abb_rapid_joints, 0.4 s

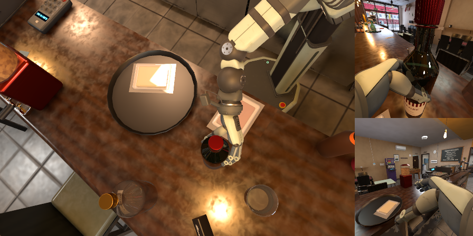R joints 149 45 89 139 65 16 46, 415 -38 314, 41 74 -52, 91 -30 29, 81, tips 13 -10 103, 18 89 104, 3 90 105, -11 90 102. L joints 144 14 -15 92 48 -2 96, 530 575 158, 67 42 -62, 53 -85 0, 67, tips 12 4 105, 18 -76 105, 3 -77 105, -11 -74 102. Torso joints 845. Camera 563 659 767, 9 -32 -94, -98 16 -14
T_ROB_R: MoveAbsJ [149.2,44.8,89.3,138.7,65.2,16.0,46.1], vmax, fine, tool0;
T_ROB_R: g_MoveTo 80.6;
T_ROB_R: Set_thumb [12.5,-10.3,103.3];
T_ROB_R: Set_index [17.8,89.0,104.3];
T_ROB_R: Set_middle [3.3,89.6,105.3];
T_ROB_R: Set_ring [-10.6,89.9,102.2];
T_ROB_L: MoveAbsJ [144.3,14.2,-14.9,91.9,47.6,-2.1,95.8], vmax, fine, tool0;
T_ROB_L: g_MoveTo 67.4;
T_ROB_L: Set_thumb [12.5,3.8,104.7];
T_ROB_L: Set_index [17.6,-75.8,105.4];
T_ROB_L: Set_middle [3.2,-76.6,105.2];
T_ROB_L: Set_ring [-10.8,-74.3,102.0];
Set_torso [844.7];

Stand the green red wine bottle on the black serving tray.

T_ROB_R: MoveAbsJ [149.5,45.2,89.5,139.1,65.3,15.8,46.3], vmax, fine, tool0;
T_ROB_L: MoveAbsJ [147.2,13.4,-15.2,92.3,47.8,-3.8,94.2], vmax, fine, tool0;
T_ROB_L: g_MoveTo 52.8;
T_ROB_L: Set_thumb [14.3,-35.9,103.3];
T_ROB_L: Set_index [16.7,-49.0,102.4];
T_ROB_L: Set_middle [3.4,-60.4,103.2];
T_ROB_L: Set_ring [-9.8,-65.6,101.9];
